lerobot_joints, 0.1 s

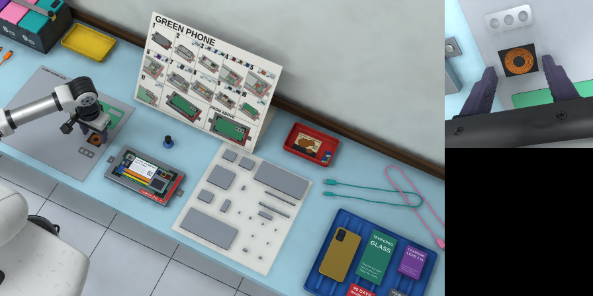R joints -76 95 82 113 82 95 142, 667 147 29, 0 0 -100, -1 100 0, 56. Torso joints 503. Base. Camera -40 -593 1627, 46 21 -86, 47 -88 4
{"j1.pos": -75.7, "j2.pos": 94.8, "j3.pos": 82.4, "j4.pos": 112.6, "j5.pos": 82.3, "j6.pos": 95.2, "j7.pos": 141.8, "grip.pos": 51, "t1.pos": 503.1, "forward.pos": 0.0, "left.pos": 0.0, "turn_left.pos": 0.0}

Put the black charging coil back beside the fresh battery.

{"j1.pos": -75.9, "j2.pos": 94.1, "j3.pos": 83.4, "j4.pos": 113.2, "j5.pos": 83.3, "j6.pos": 94.5, "j7.pos": 142.0, "grip.pos": 47, "t1.pos": 503.1, "forward.pos": 0.0, "left.pos": -0.1, "turn_left.pos": 0.0}
